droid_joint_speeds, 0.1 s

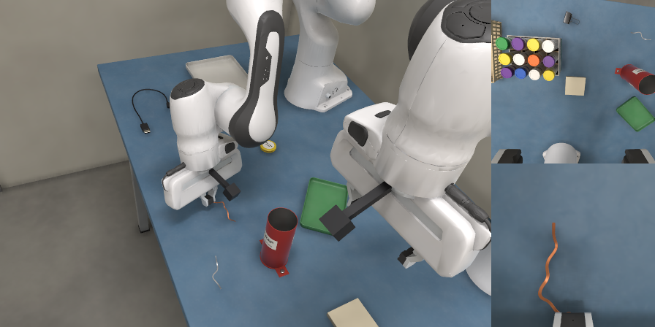R joints 17 33 11 125 26 21 78, 548 -95 881, -5 26 -97, 97 23 1, 0. L joints 5 -17 2 130 1 67 7, 517 303 1231, 0 0 -100, 0 -100 0, 80. Camera 863 478 1658, -41 -58 -71, -86 51 8

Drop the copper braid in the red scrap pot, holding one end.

[0.04, -0.28, -0.04, 0.03, -0.11, 0.30, 0.03, 1.00, 0.00, 0.00, 0.00, 0.00, 0.00, 0.00, 0.00, 0.00]
